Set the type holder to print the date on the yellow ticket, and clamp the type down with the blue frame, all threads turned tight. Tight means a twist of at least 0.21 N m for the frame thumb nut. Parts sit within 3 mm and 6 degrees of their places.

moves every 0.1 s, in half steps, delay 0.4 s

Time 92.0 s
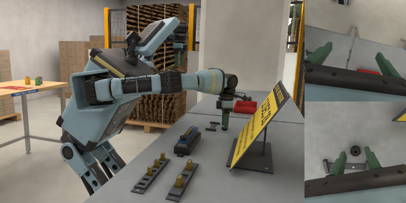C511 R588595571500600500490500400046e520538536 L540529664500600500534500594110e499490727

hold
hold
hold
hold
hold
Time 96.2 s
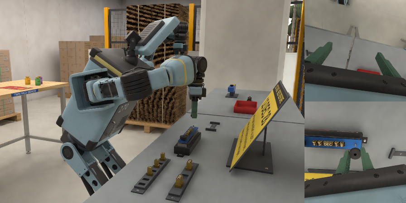C511 R545574536500600499508501600026e488533487 L540529664500600500534500594110e499490727

R500520500
R500516500
R500514500
R500508500
hold
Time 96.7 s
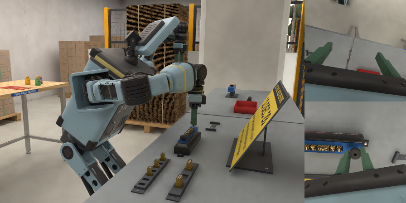C511 R545581536500600500508500600026e487537486 L540529664500600500534500594110e499490727

hold
R500504500500546500500
R500504500500592500500e498492499
R500504500500610500500
R500504500500612500500
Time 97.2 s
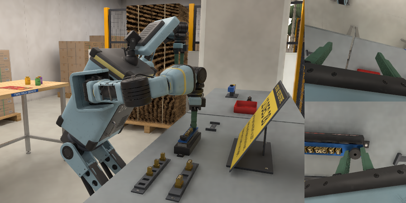C511 R545584536500600500508500600026e487538485 L540529664500600500534500594110e499490727

R500504500499612498500e496492499
R501504502501612498500
R501502502502612499500
R501502502502612499500e496488499
R501502502501612498500
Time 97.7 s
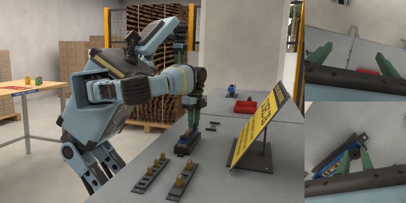C511 R545584536500600500581500559026e487537486 L540529664500600500534500594110e499489727

R501502502499610498500
R501502502499610498500
R501502502501610498500e496486501
R502502501501610498500
R502502501499610498500
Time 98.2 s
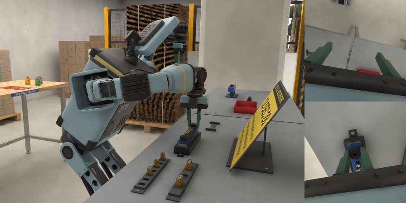C511 R545584536500600500595500469026e487534486 L540529664500600500534500594110e499489727

R502502501500610500500
R502502501499612498500
R502502499499612498500e496484501
R502502499500610500500
R502502499500610500500
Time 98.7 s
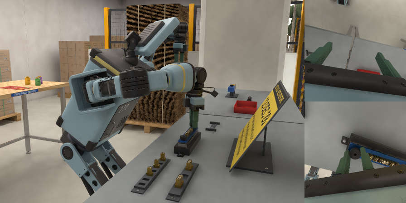C511 R545584536500600500511500401026e486532486 L540529664500600500534500594110e499490727

R502500499499610498500
R502500499499612498500e497484503
R502500499501612498500
R502500499499608498500
R500500500499598498500
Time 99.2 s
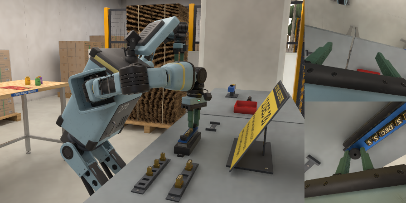C511 R545584536500600500420500441026e486529486 L540529664500600500534500594110e499489727

R500500500501560498500e497486503
R500500500499520498500
hold
R500500500499500498500
R500500500500500500510
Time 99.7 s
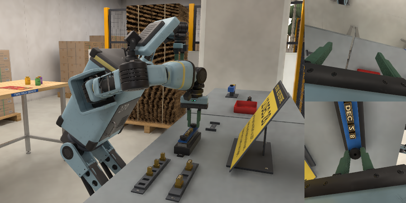C511 R545584536500600500405500532026e485526487 L540529664500600500534500594110e499490727

hold
hold
hold
R500500500499492498500
R500500500500454500500
R500500500500412500500
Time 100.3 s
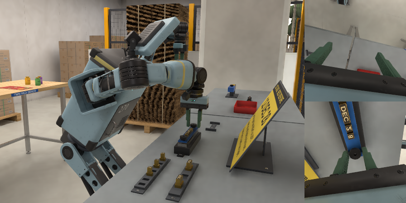C511 R545584536499600500407499536036e485524488 L540529664500600500534500594110e499490727

R502500499500394500500
R500500500498390501500
R500502500498390501500e501510498
R500500500500390500500
R500500500500390500500
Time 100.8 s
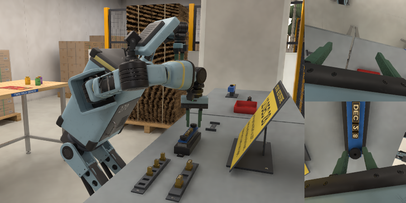C511 R545584536500600500401500512036e485526487 L540529664500600500534500594110e499490727

R500502500500390500500
R500500500498388501500e502508499
R500500500498388501500
R500500500500390500500
R500500500501390502500e502508499
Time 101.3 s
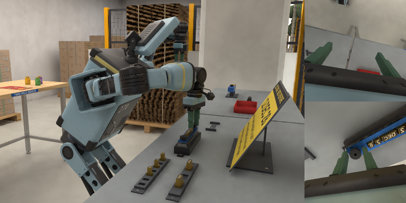C511 R545584536500600500439500421036e486530486 L540529664500600500534500594110e499490727

R500500500498390501500
R500500500500390500500
R500500500501390502500e499506498
R500500500500390500500
R500500500500390500500
